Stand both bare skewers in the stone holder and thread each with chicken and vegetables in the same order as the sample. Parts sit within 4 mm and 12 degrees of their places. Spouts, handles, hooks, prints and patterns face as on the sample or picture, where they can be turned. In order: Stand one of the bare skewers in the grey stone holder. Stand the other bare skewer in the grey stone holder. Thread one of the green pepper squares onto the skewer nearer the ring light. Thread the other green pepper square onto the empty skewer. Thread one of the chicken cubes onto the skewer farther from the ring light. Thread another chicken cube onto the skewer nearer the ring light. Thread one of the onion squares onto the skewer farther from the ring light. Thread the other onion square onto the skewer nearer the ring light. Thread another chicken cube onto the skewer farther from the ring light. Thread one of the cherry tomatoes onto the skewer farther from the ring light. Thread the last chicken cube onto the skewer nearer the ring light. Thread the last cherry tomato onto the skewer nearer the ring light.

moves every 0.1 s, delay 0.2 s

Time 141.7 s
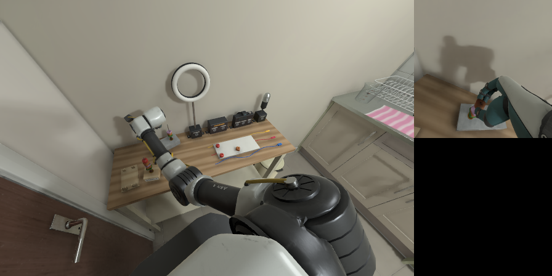C547 R422636385474596495473498596016t517530624i524561625m507561624r490543556l478542551e484607299 E464547

R500522497
R500520497
R500517497
R501517496i497487496m499489496
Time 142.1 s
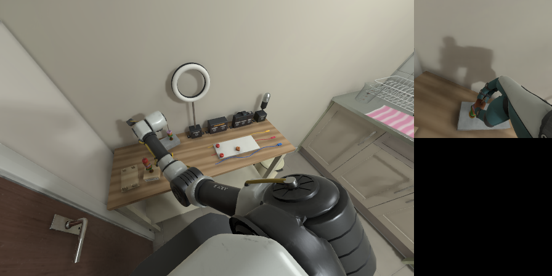C547 R422642385474596494473498596016t517530624i524561625m506562624r490543556l478542551e485608298 E464547

R501517496
hold
hold
R501513497
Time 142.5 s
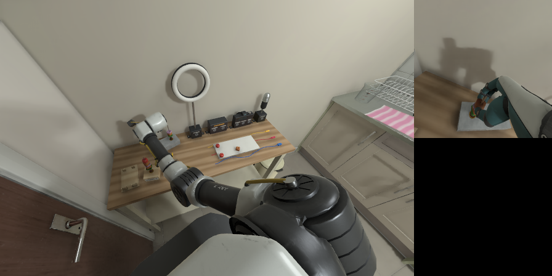C547 R422642386473596495473497596016t517531623i524562625m506562624r490543556l478542551e485609299 E464547

R501510497
R500507497
R500504498t500518494i499489497m500492497
R500503498t500506498i500496499m500497499
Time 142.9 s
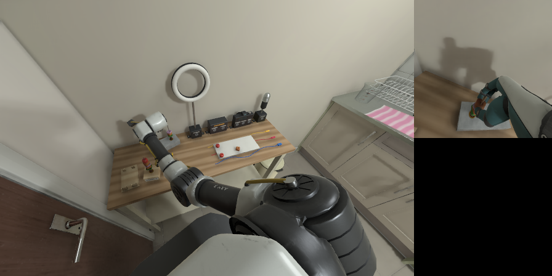C547 R422642385474596495473498596016t517531623i523562626m506562624r490543556l478542551e485608299 E464547

R500501497t500499500i500501500m500501500
R500500497t500497500i499503500m500503500
R500498497t500496500i499505500m500505500
R500496498t499491500i500511499m500510500r500498504l501498504
